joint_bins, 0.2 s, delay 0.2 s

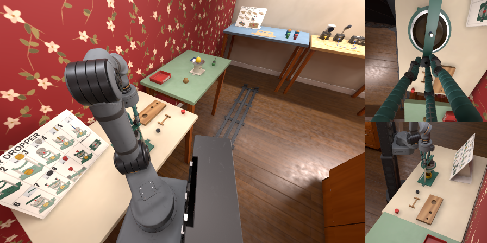R joints 50 17 -2 118 -22 76 -24, 259 -351 222, -1 0 -100, 90 44 -1, 29. Torso joints 683. Base. Camera -49 90 756, 9 -66 -74, -99 -14 0

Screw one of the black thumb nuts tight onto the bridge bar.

116 147 130 125 128 128 200 51 128 128 128 128
